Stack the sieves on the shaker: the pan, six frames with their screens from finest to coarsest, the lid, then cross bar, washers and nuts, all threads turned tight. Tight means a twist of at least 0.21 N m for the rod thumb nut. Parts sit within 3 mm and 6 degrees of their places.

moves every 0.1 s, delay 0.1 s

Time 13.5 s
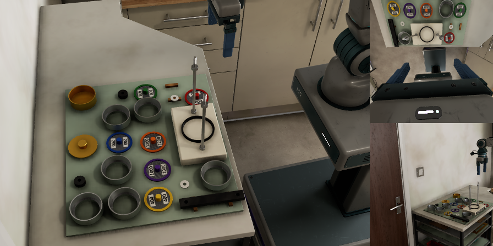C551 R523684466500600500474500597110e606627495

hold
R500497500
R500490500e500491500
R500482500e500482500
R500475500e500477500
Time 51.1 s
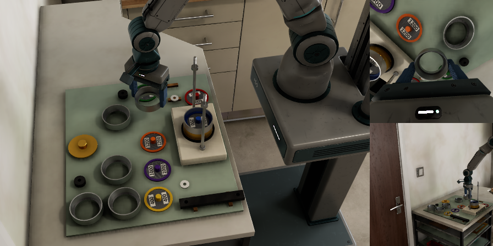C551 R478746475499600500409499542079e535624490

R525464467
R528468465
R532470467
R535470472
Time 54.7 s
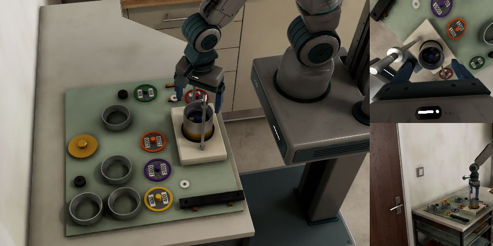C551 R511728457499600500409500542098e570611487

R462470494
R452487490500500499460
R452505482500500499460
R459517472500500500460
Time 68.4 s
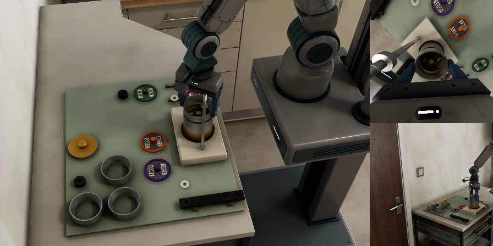C551 R512737457500600500409500542079e563613486

hold
hold
hold
R500500500500500500519
hold
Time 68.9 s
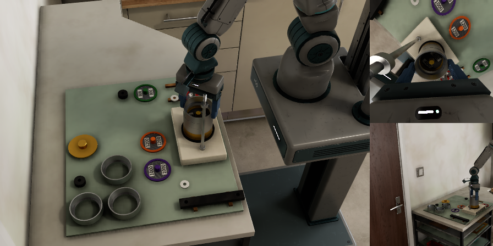C551 R512738457500600500409500542079e563613486

hold
hold
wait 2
R500489500
R500476500
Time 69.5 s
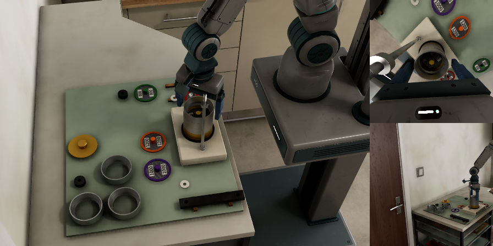C551 R512737457500600500409500542098e564612486

R500462501
R500454504
R500454513
R500462523
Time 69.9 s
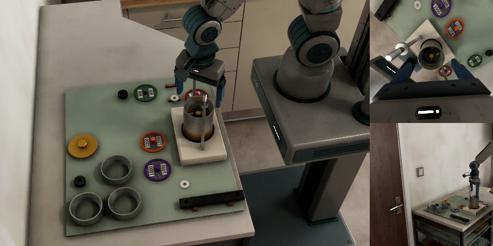C551 R512721458500600499409500542098e578610489

R500478537
R499493548
R500506553
R500515552
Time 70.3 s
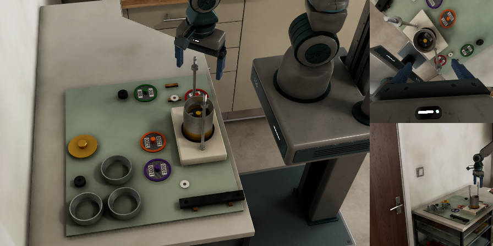C551 R511713474500600499409500542098e586609491

R500527546
R500537539501500500460
R500546526501500500460
R500551515501500500460
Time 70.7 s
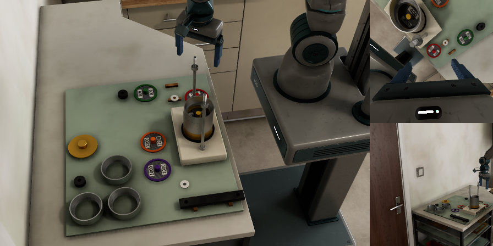C551 R511726492500600499409500542074e576610492

R500553505501500501473
R500551501
R500541500500500500500
R500528500
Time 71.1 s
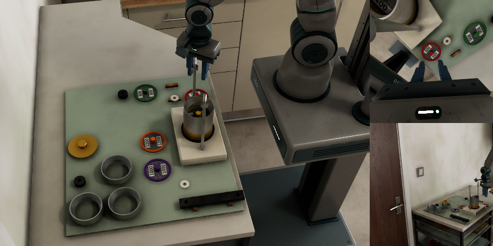C551 R511747495500600500409500542032e556614494

R500514500
hold
R500500499
hold
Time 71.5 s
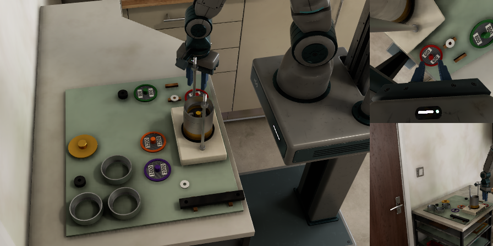C551 R511753495500600500409500542032e552616494

R500502500
R500513499
R499524498
R499527499
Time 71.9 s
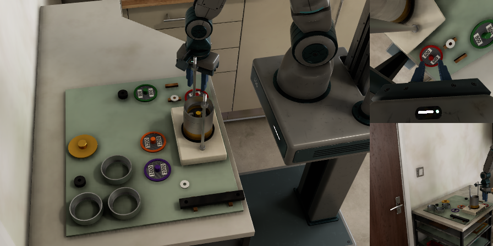C551 R511754495500600500409500542032e550617494

R499523500
R501513500
hold
hold
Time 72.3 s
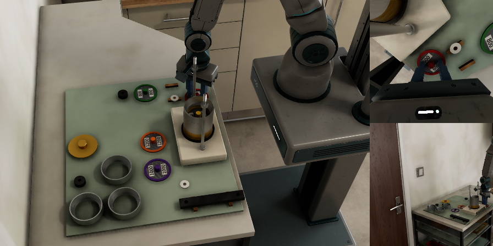C551 R511764494500600500409500542032e539622494

R500500500500500501468
hold
hold
hold
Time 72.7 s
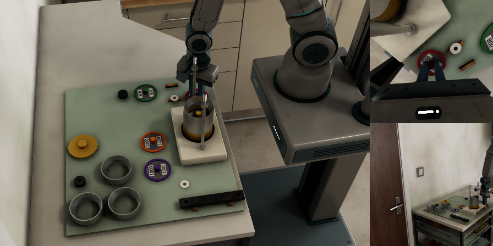C551 R511764494499600500409499542013e540622494

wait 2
R500489500
R500477500
R500463500
R500454500
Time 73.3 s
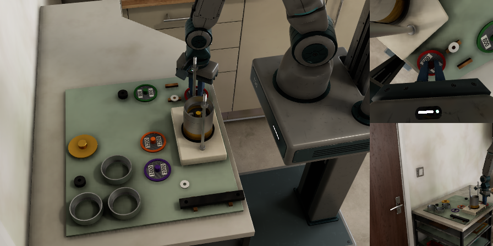C551 R511758494499600500409499542013e549617494

R500447501
R501446501500500499500
R500446500
R499446500
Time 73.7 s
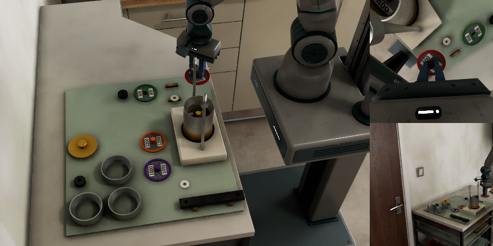C551 R511736494499600500409499542013e572610493

R500445500
R501445500
R500445499
R499447497
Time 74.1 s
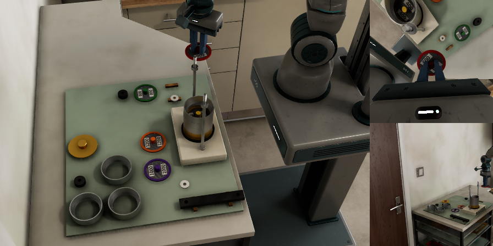C551 R511715494500600500409500542013e586609492

R499451489
R500457478
R500471464
R499485454
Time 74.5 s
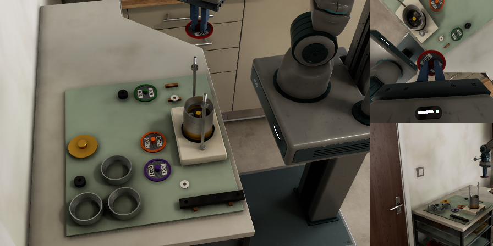C551 R511695490500600500409500542013e596610491

R499498448
R500508447
R500521452
R500533461
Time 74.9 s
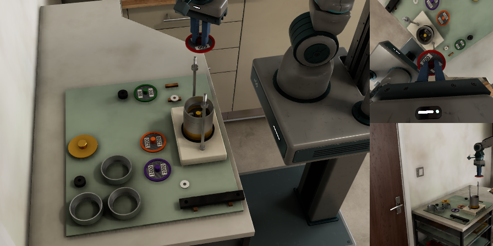C551 R512693466500600500409500542013e592610490

R499544475
R500551487
R500552495
R500549499
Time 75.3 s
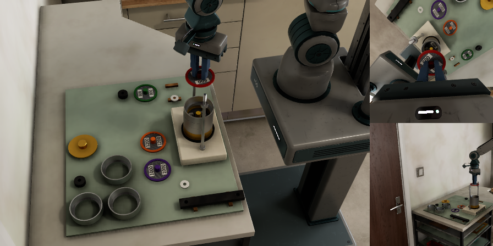C551 R512709457500600500409500542013e583610489

R500540500
R500528500
R500514501
hold
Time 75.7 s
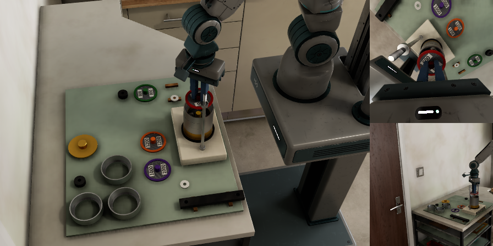C551 R512727457500600500409500542013e571611487

hold
R501500500
R500502500
R500509500
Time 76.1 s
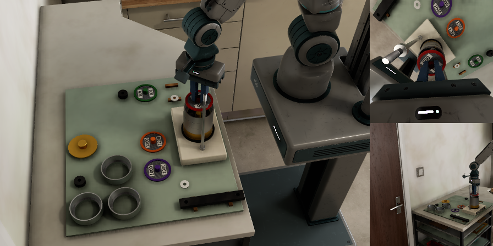C551 R512727457500600500409500542013e571611487

R500516500
R499519500
R499518500
R500514500
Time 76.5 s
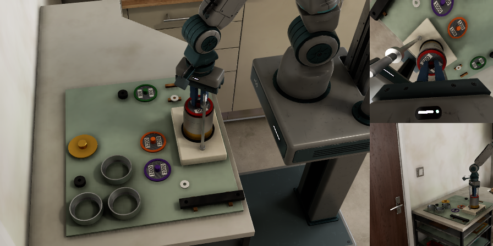C551 R512733457500600500409500542013e566612487

R500509500
R500504500
hold
hold
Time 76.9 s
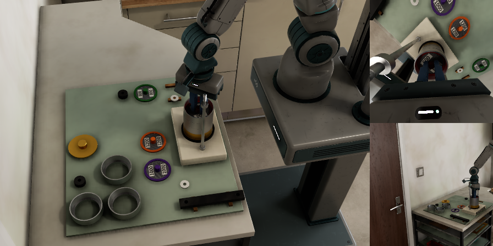C551 R511737457500600500409500542013e562613486

R500501500500500500516
hold
hold
hold
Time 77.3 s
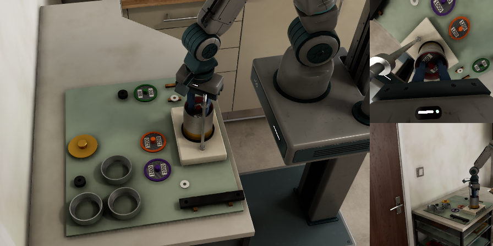C551 R512738457500600500409500542029e562613486

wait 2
R500488500
R500475500
R497461498
R490454495
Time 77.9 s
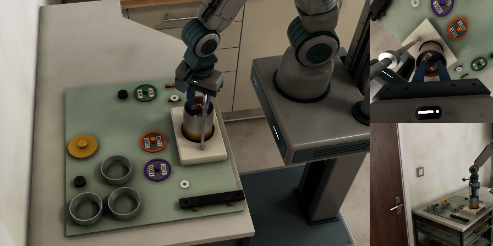C551 R512731457500600500409500542029e570611487

R478459489
R467471484
R457488479
R452503475
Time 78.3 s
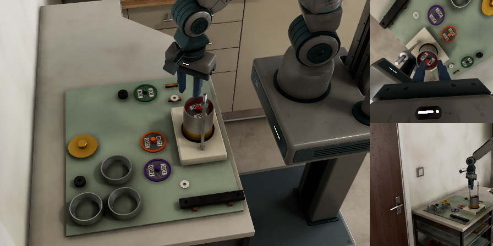C551 R504716452500600500409500542029e570611487

R452517474
R455527475500500500540
R460535477500500501540e447525489
R463539478500500501540
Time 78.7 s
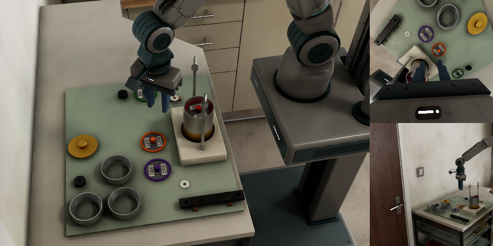C551 R482723440501600500409500542047e543621481

R465541478499500501534
R466542478
R467542478
R469539480
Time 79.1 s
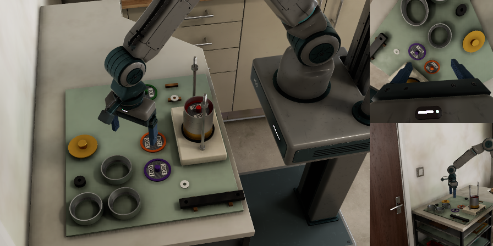C551 R470738432500600500409500542096e529631476

R475532484
R482522489
R491512494
hold
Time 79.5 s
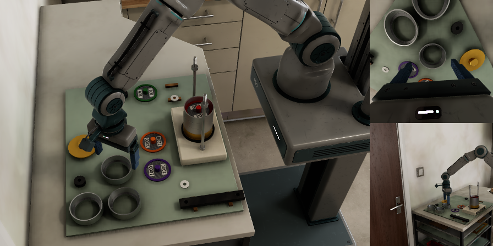C551 R459751425500600500409500542096e517643469

hold
hold
hold
R500511501
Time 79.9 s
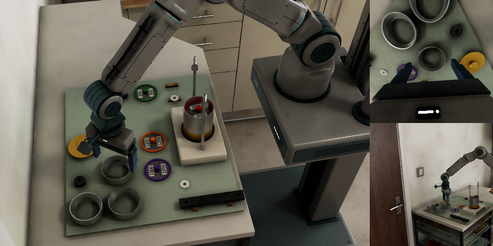C551 R459753425500600500409500542096e517644469

R500521501
R500525500
R500520500
R500511500500500500500
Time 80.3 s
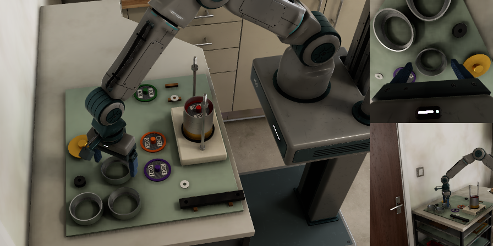C551 R458759425500600500409500542096e515647467

hold
R500500500
R501500500500500500460
R500500500500500500460
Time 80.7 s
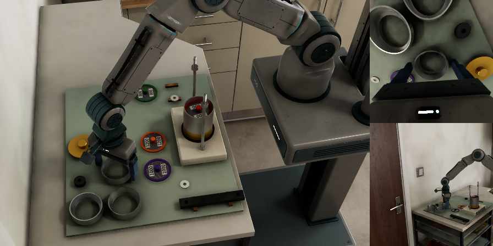C551 R458762425500600500409500542096e513649467

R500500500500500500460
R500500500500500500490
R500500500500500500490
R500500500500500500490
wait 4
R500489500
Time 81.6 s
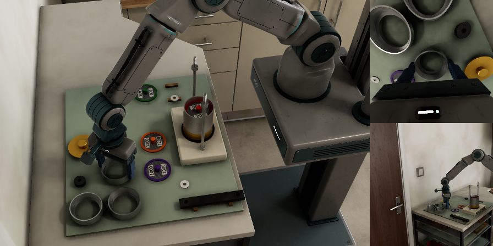C551 R458762425500600500409500542078e513649467

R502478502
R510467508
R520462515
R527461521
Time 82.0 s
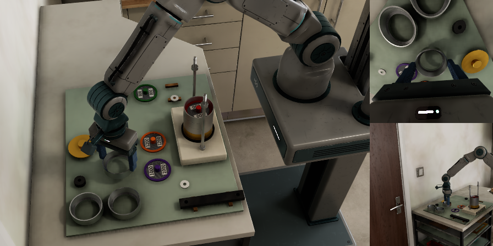C551 R462750428499600500409499542079e520640471

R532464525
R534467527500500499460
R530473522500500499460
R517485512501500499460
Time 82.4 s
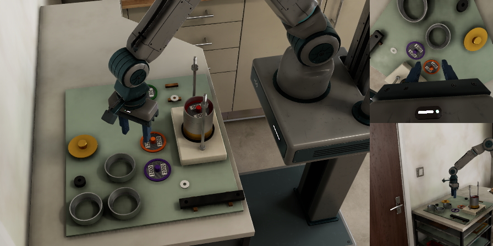C551 R474738437499600499409500542035e531629477

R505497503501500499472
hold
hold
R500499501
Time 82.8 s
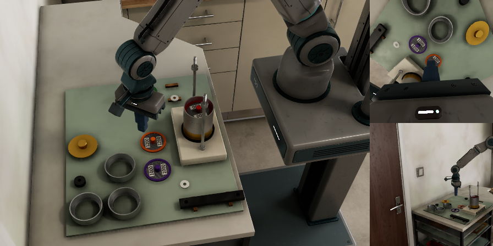C551 R476736439500600500409500542000e535625479

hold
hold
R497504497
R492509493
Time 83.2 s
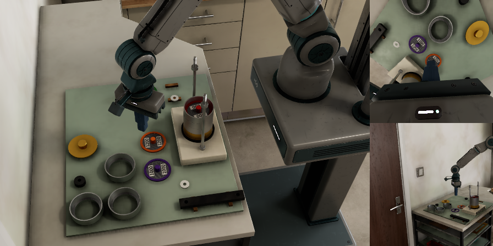C551 R476736439500600500409500542000e535625479

R484517488
R478523484500500500540
R474527482500500500540
R474527481500500500540
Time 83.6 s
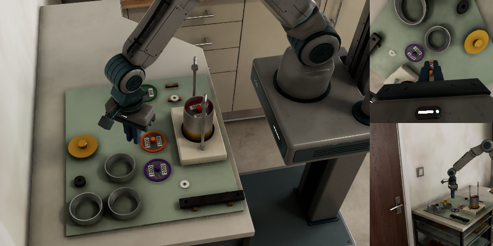C551 R469743433500600500409500542024e528631476

R478523483500500500540
R483517487499500501540
R490510493499500501517
hold
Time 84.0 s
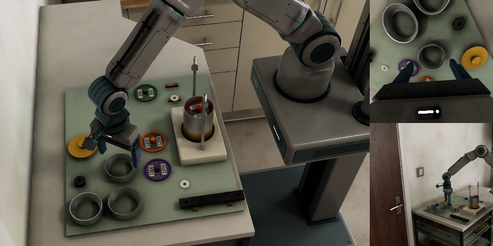C551 R461752427500600500409500542096e519641470

hold
R500500500
hold
R500502500
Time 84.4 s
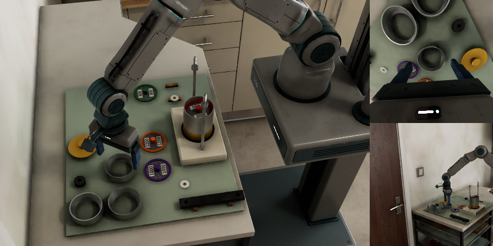C551 R460753427500600500409500542095e518643470

R501512500
R501521500
R500524500
R500518500
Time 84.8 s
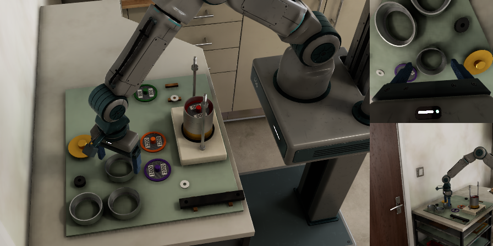C551 R460760426500600500409500542095e515646468

R501510500
R500503500
hold
R500500501500500500460
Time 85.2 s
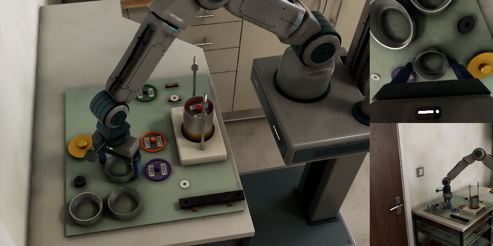C551 R461762426500600500409500542095e514647468

R500500501500500500460
R500500500500500500460
R500499500500500500490
R500499500500500500490
R500500500500500500490
R500500500
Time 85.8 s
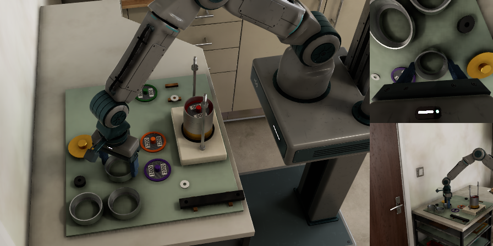C551 R461762427500600500409500542078e514647468

hold
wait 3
R500490500
R502478502
R509467507
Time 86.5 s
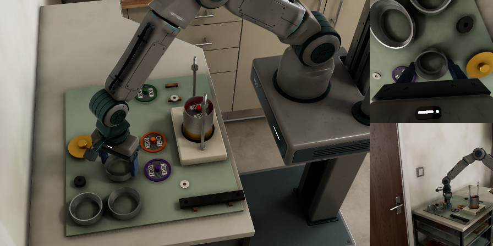C551 R461758427500600500409500542078e516645469

R518462514
R526461519
R530464523
R532466525
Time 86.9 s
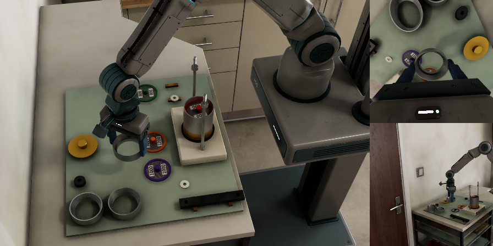C551 R469745433500600500409500542078e524635474

R533467525
R534467526
R535467525
R536469525
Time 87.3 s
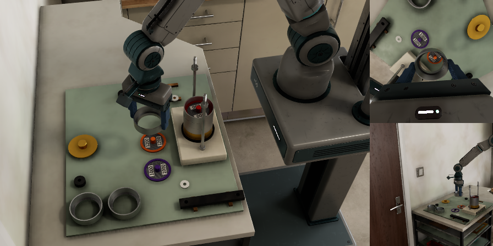C551 R484729445500600499409500542078e545619483

R538471524501500500500
R542477521
R546484517
R543497512
